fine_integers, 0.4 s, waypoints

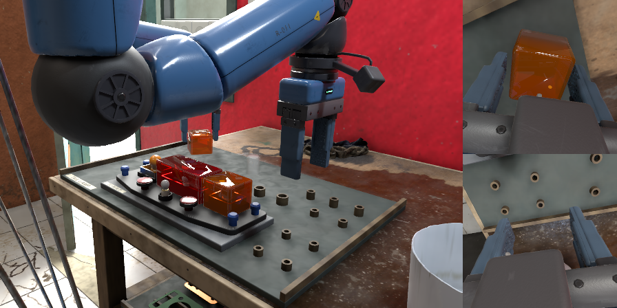R 371 -269 139, 0 0 -100, 100 -10 0, 65. L 620 165 51, 0 0 -100, 80 -60 0, 72. Base. Camera -122 -510 320, 76 58 -30, 61 -79 3
37149,-26913,13906,-23229,-21100,-24,6505,62031,16510,5131,-28099,-14018,-8,7200,0,0,0

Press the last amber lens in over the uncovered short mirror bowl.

37150,-26909,13902,-23231,-21123,-20,6505,62080,16512,5061,-28099,-14016,-5,2208,3,4,2
